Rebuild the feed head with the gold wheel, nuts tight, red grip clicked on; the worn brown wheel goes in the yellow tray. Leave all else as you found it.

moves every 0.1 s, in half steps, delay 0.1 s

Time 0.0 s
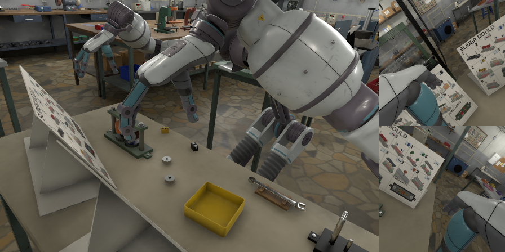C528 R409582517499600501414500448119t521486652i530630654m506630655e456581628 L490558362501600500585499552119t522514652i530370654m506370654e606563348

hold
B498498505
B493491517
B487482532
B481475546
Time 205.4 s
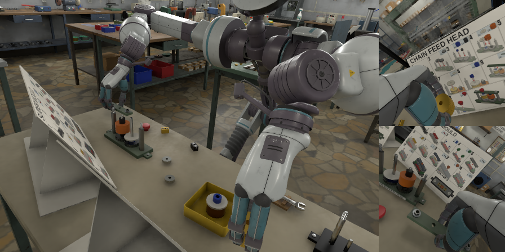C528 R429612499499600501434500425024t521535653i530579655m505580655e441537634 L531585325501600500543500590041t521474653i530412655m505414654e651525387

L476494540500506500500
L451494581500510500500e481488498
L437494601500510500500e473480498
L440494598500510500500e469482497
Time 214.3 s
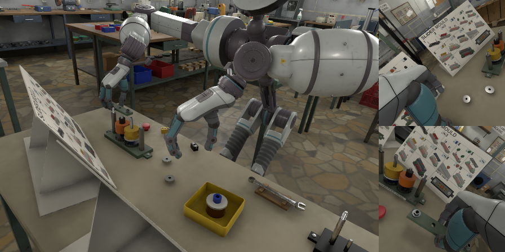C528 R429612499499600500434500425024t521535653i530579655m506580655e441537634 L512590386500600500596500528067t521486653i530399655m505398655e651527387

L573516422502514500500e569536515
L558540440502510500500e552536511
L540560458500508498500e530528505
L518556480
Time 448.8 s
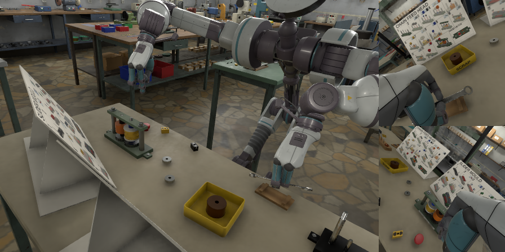C528 R460585480498600501464500407000t530554600i526559654m508555593e466528620 L571616389502600504554496584000t524456635i528432634m509444578e699547398

L498530502
L500538500
L500536500500500498500
L500526500
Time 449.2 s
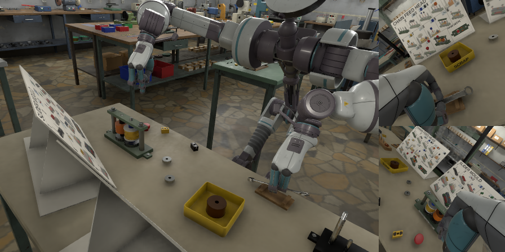C528 R460585480498600501464500407000t530554600i526559654m508555593e466528620 L571622390502600504554496584000t524456635i528431634m509444578e698549398

L500520500e498502498
L500516500e496500499
L500516500e498498498
Le496500499
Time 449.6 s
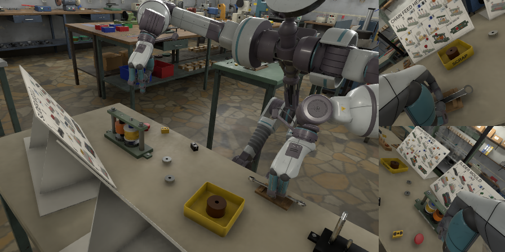C528 R460585481498600500464500407000t530554600i526559654m508555593e466528620 L571625390502600503554496584000t524455634i528431634m509444578e698550397

hold
hold
Ri500501500
Rt499501509i499511503m500500505
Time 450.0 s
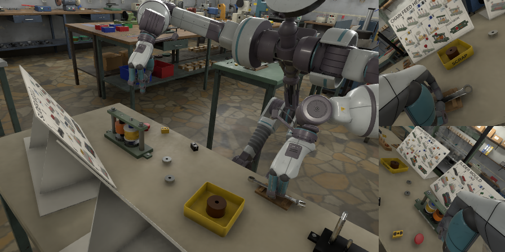C528 R460585480498600500464500407000t530554600i526559654m508555593e466528620 L571625390502600503554496584000t524455633i528429635m509444578e697549397

Rt497492534i498532506m499504525 Li501509496
Rt494464551i498551503m498530550 L500514498500500500500
Rt493441542i503552499m498558552
Rt495442518i505535497m499568533 Lt503489495i501508497
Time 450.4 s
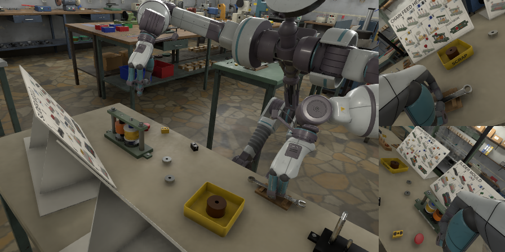C528 R460585481498600500464500407028t525535645i524597659m506569634e466528620 L571625390502600503554496584000t524455632i527429635m509444578e698549397

Rt498466501i504525495 Lt503492497i501506499m500500501
Rt499485497i503512497m500523501 Lt502495498i500503499m500501503
Rm500507499 L502512500t502495499m500501505
Lm500501505
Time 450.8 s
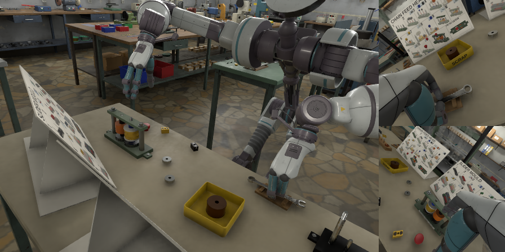C528 R460585481498600500464500407119t522488653i529628654m506628655e466528620 L571625390502600503554497584000t524455632i527429636m509444579e698549397

Rt500503501i500498501m500499500 Lt501496499
Rt500507502i500495501m500495500 Lt500499500i500501500m500500499
Rt500510501i500492500m500492500 Lt500501500i500500501m500499496
Rt500511501i500491500m500490500 Li500499500
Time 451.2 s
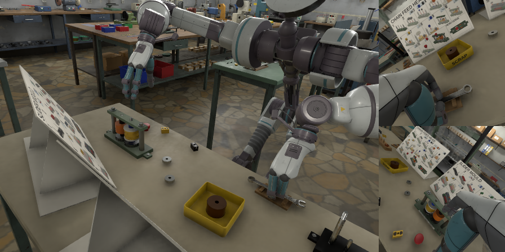C528 R460585480498600500464500407114t522491653i530624655m506627655e466528620 L571625390502600503554497584000t524455632i527428635m509445583e698549397

Rt500510500i500491500m500489500 Lt500501500
Rt500510499i500490500m500489500 Lt500501500i500499499
Rt500509499i500489500m500489500 Lt500503501i499497500
Rt500509500i500489500m500489500 L500504500t501508502i499493500m500501504
